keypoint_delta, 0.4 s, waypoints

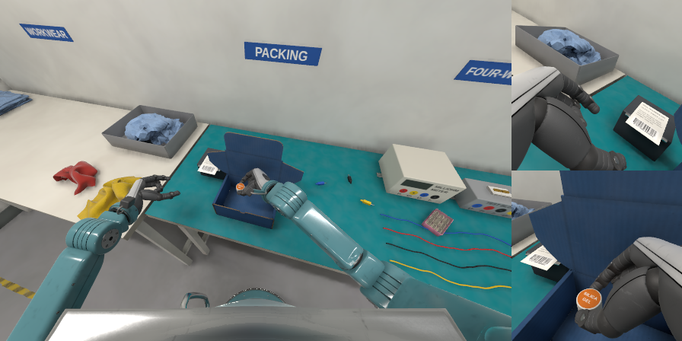R -49 489 331, -68 73 11, 15 -1 99, 14, tips 15 26 124, 15 66 125, 6 44 63. L -279 463 318, 65 53 55, 65 0 -76, 39, tips 15 -9 124, 16 -84 125, 6 -43 75. Base. Head 0 50. Camera 615, 0 77 64, 100 0 0

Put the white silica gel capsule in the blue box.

R455503523503499483492500456t501509498i501491498m500500500 L500500500503500497497500504t500500500i500500500m500500500
